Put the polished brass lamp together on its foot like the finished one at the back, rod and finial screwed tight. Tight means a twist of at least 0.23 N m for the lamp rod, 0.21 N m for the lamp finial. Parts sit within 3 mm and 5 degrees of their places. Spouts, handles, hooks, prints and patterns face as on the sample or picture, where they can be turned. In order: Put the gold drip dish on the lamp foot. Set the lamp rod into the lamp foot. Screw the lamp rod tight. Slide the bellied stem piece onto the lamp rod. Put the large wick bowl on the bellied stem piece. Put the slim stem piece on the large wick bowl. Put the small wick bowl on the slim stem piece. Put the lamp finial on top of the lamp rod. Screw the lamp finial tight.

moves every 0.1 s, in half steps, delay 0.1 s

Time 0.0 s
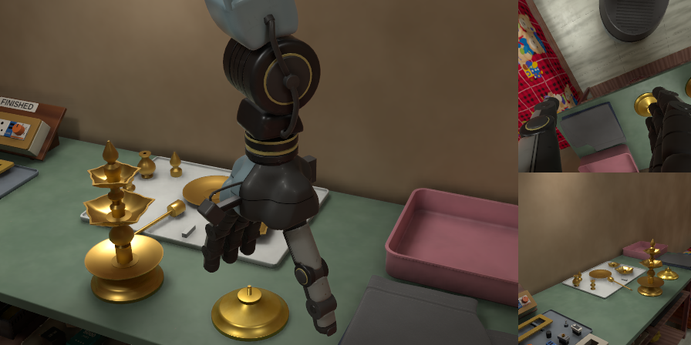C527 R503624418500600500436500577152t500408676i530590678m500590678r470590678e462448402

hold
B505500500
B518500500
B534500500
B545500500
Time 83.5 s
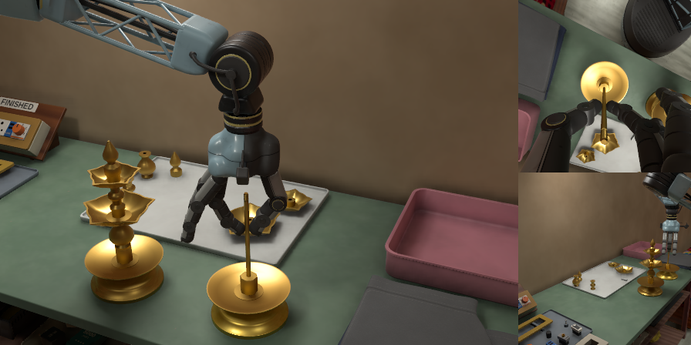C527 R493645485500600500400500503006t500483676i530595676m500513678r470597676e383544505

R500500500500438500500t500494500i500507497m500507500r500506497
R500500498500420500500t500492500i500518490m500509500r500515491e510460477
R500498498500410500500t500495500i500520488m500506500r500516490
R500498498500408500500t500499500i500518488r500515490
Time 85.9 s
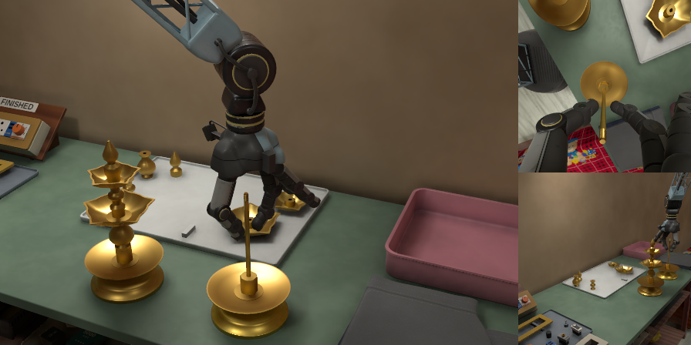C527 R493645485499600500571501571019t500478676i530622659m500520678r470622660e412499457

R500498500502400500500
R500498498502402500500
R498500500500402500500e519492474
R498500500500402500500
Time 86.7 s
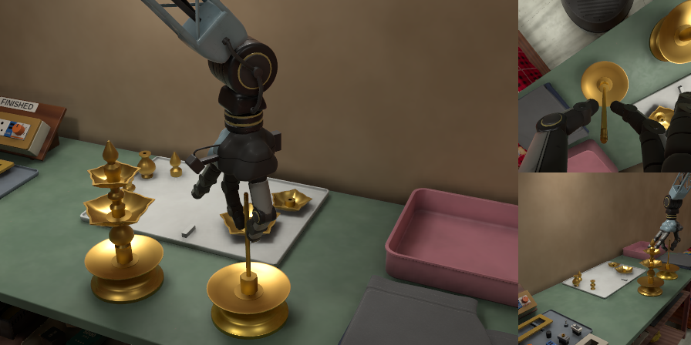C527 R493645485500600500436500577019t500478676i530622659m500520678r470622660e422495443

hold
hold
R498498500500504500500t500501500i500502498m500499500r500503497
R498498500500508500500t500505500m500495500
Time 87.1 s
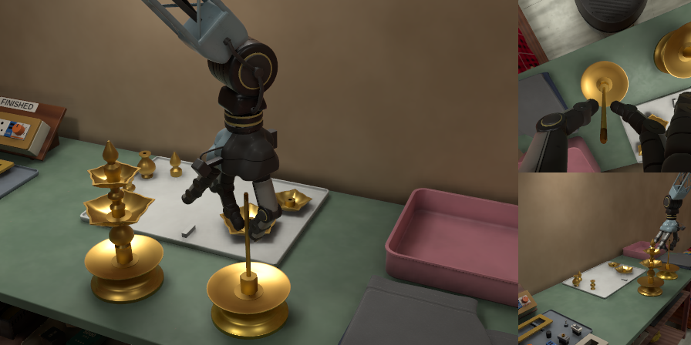C527 R493645485500600500433500574019t500478676i530622659m500520678r470622660e422495443

R500498500500508500500
R500498500500508500500t500505500i500503497m500495500
R500498500500508500500t500505500m500495500
R498498500500510500500t500505500m500495500e491502507
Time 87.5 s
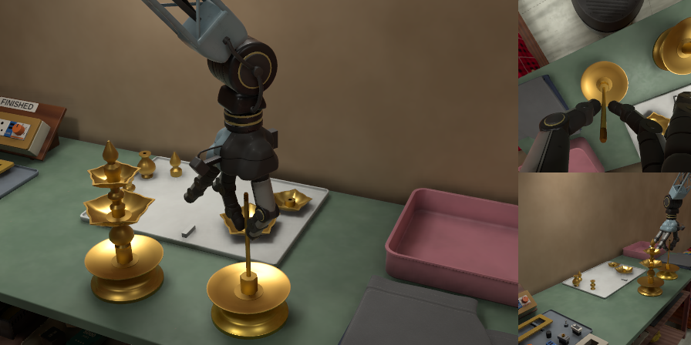C527 R493645485500600500437500578009t500482676i530621660m500515678r470621660e421495443

R500498502500526500500t500499500m500495500
R500500502500546500500t500501500m500499500
R500500500500570500500t500509497i500502498m500490496r500502498
R500500500500590500500t500517493i500499501m500481490r500498501
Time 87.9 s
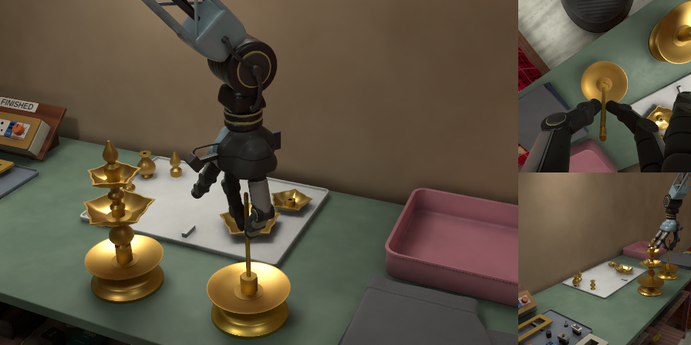C527 R493644486500600500452500588006t500482677i530621661m500512678r470621660e420496445

R500500500500600500500t500521490i500495504m500473485r500495504e477508534
R500500502500602500500t500519491i500493505r500493505
R500500502498602500500t500519491i500492506m500473486r500495504
R502500500498602500500i500492505r500497502
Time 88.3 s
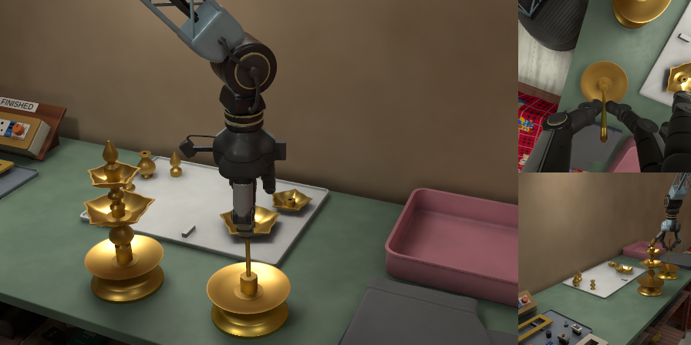C527 R493645485500600500517500599002t500485676i530615665m500510677r470612667e416497451

R502500500500602500500i500492505
R500500500500602500500e472514538
R500500500500602500500i500493504r500501499
R500500500498602500500
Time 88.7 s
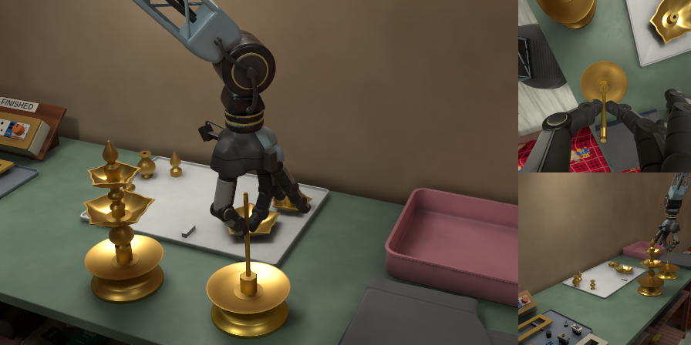C527 R493645485500600500578500562002t500485676i530606671m500510677r470606671e411499458

R500500498500602500500i500494503e470522543
R502500498500600500500
R500500498500600500500i500496502
R500500498498602500500i500496502e469530547
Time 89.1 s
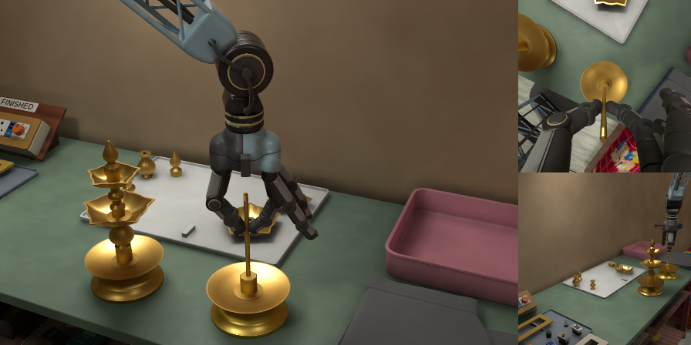C527 R493645485500600500599500486002t500485676i530599674m500510677r470603673e403505468

R500500498498602500500
R500500498498602500500e467538553
R500500498500602500500
R500500498500602500500e469542551
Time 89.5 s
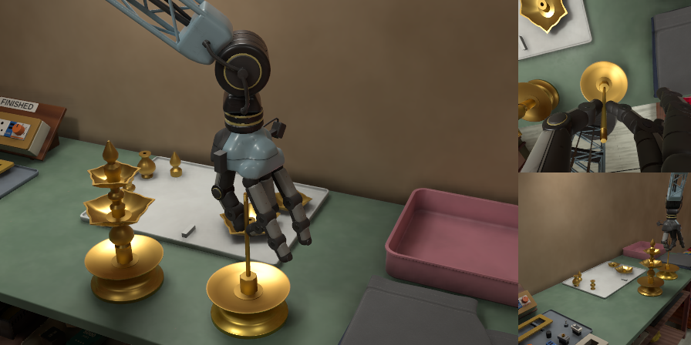C527 R493645485500600499571500430002t500485676i530596676m500510677r470603673e398510476

R500500498500602500500
R500500500500600500500
R498500500500598500500e473550550
R498500498500598500500
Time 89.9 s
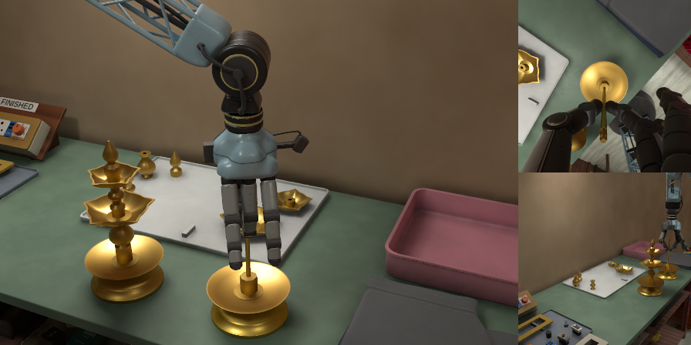C527 R493645485500600500498500400002t500485676i530596676m500510677r470603673e391521488

R498502500498598500500
R500502500500598500500e480554542
R500500500500596500500
R500502500500594500500
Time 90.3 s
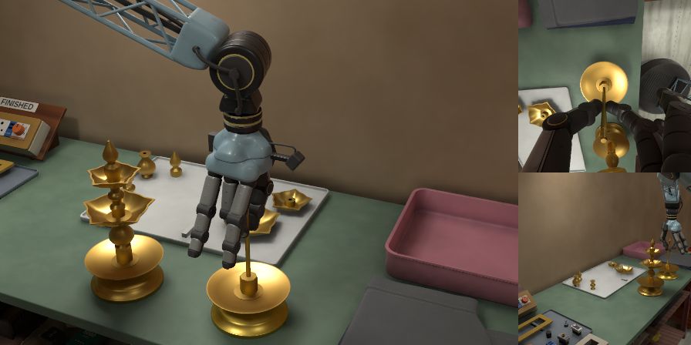C527 R493645485500600500440500420002t500485676i530596676m500510677r470603673e387529495

R500502500500592500500e486552537
R500500500500592500500
R500502500500592500500
R500502500500564500500e494536522
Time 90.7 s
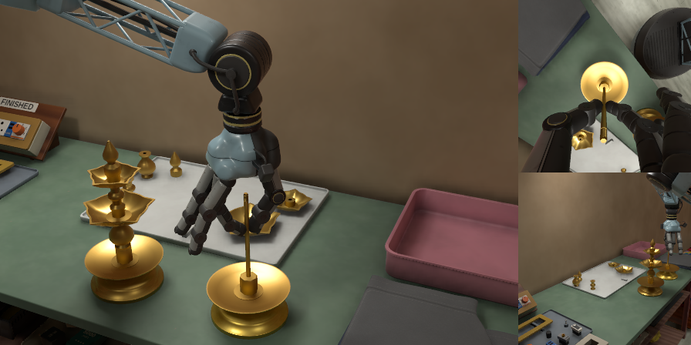C527 R493644485500600500404500474002t500486676i530596676m500510677r470603673e384540503

R500502500500528500500
hold
hold
Rt500516493i500499500m500477489r500505497
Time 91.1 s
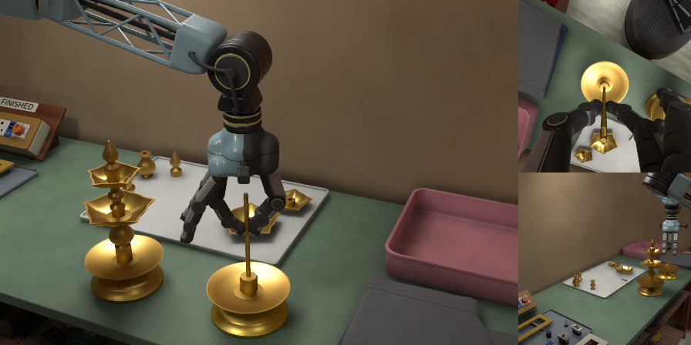C527 R493645485500600500400500502002t500486676i530596676m500510677r470603673e383544505

Rt500507497m500490496r500502499
R500502498500498500500t500499500i500501500m500499500r500499500
R500502498502494500500i500501500m500501500r500498501
R500504496510484501500t500499500
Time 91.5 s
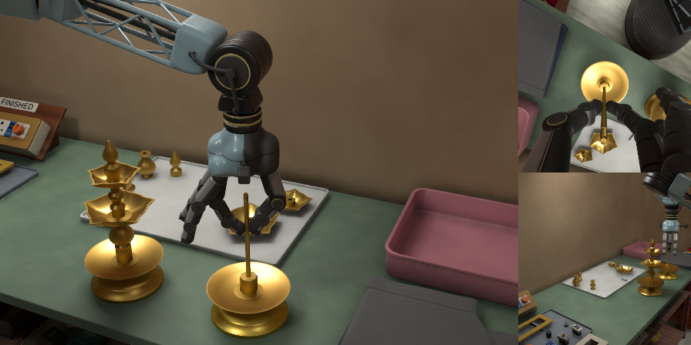C527 R493645485500600500400500501004t500484676i530596676m500512678r470603673e383544505

R501508492520472502500r500497502
R501510492524456504500t500498500i500503498m500502500r500501500
R503510492526446506500t500494500i500509495m500507500r500508495e564444458
R504510496525440508500t500489500i500517490m500511500r500510493e576454459
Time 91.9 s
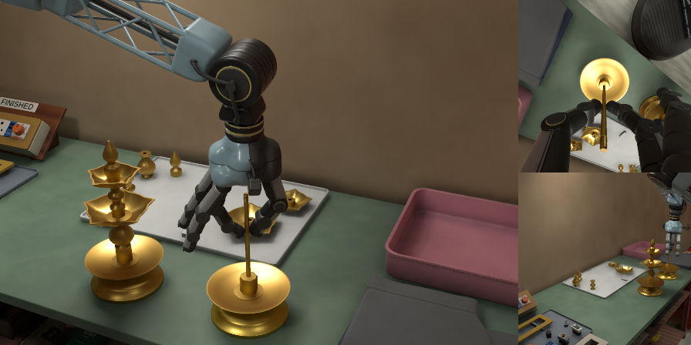C527 R493646485498599510402499483007t500483676i530597676m500513678r470602674e389536500

R504510496525440510500t500487500i500518489m500512500r500515489e584462462
R506508497523440512500t500488500i500516489m500512500r500510493e590472464
R506510497521440514500t500489500i500512491m500512500r500509493e591488471
R506512499520440518500m500509500r500510491e593502477
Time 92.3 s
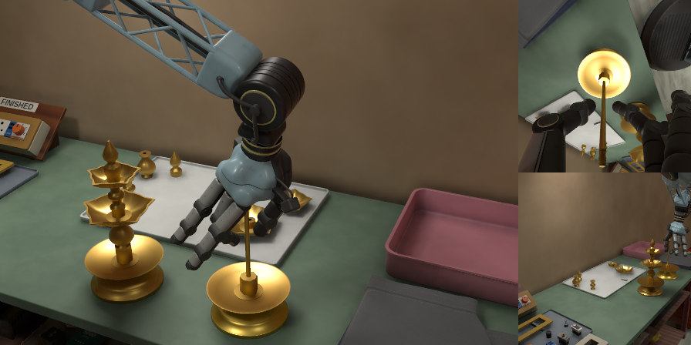C527 R493648484483596523418499443032t500471676i530616664m500525678r470614666e405528493

R506512499518440520500i500504496r500507494e590514482
R506510499516440522500i500502498r500506494e588524488
R506514501514440523500i500503497r500503497e581534494
R506532503512442523500i500505496e580552504
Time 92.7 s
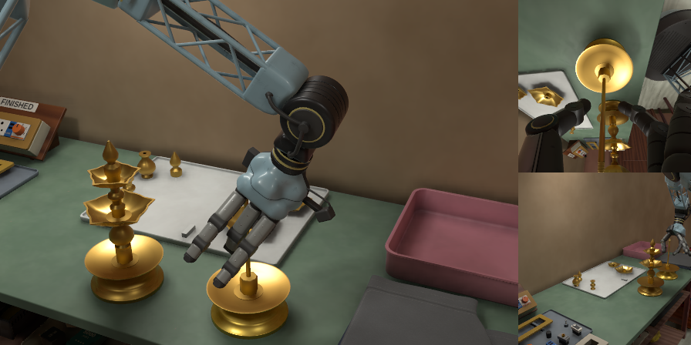C527 R494650484461589522449499414047t500464676i530621660m500534678r470623659e423530489

R506554503508446523500
R504566504504454516500i500502498
R500566504501466506500r500501500
R498562502502482500500
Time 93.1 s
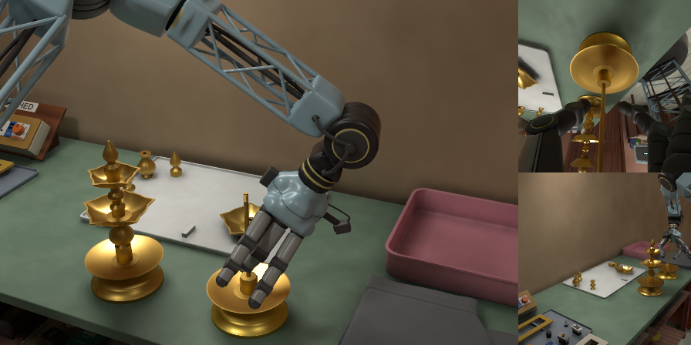C527 R494659484441581508486499401048t500463676i530625657m500534678r470624657e438542491

R498554500
R502544498e509530513
R500530500e503522510
R498516502
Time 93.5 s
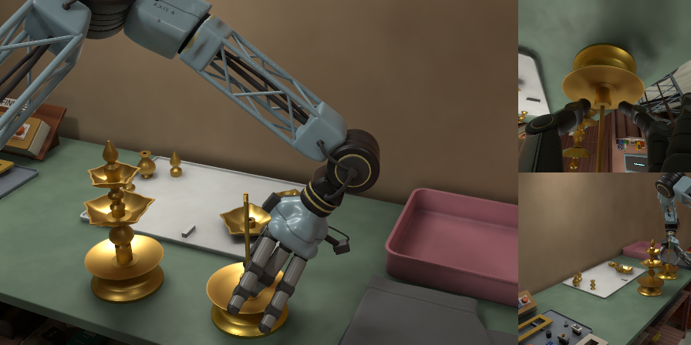C527 R494671484440580504494500400048t500463676i530624657m500534678r470625657e441550494

hold
R500500498
hold
hold
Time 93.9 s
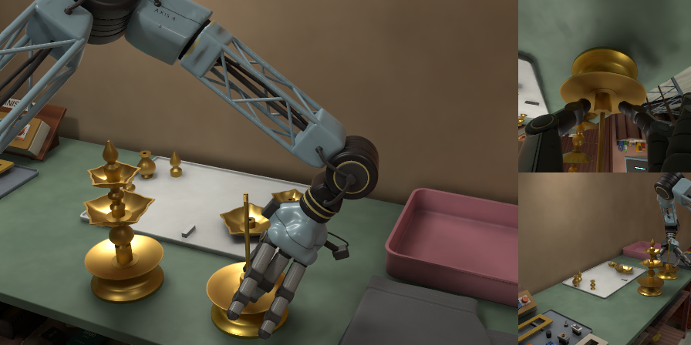C527 R494673484441580504494500400048t500463676i530624657m500534678r470625657e441551495

hold
R502498500498512498500t500504500m500497500
R504496500498522498500t500505500m500495500
R502496498498518500500t500505500
Rt500505500m500495500
